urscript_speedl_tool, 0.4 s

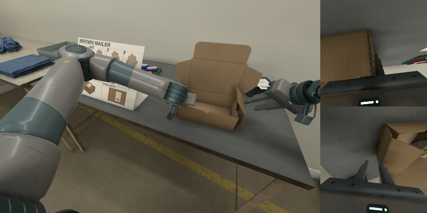R 392 354 448, -15 74 66, -83 -46 32, 41. L 121 416 564, 27 63 73, -94 0 35, 9. Base. Head 20 39. Camera 436, 0 63 78, 100 0 0

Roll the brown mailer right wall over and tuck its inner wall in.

speedl(in_tool([0.007, 0.090, 0.052, -0.29, -0.24, 0.23]), a=5) # right
rq_move(116) # right
speedl(in_tool([0.000, 0.000, 0.000, 0.00, 0.00, 0.00]), a=5) # left
rq_move(241) # left
set_base([0.000, 0.000, 0.000])
set_head([0.00, 0.00])
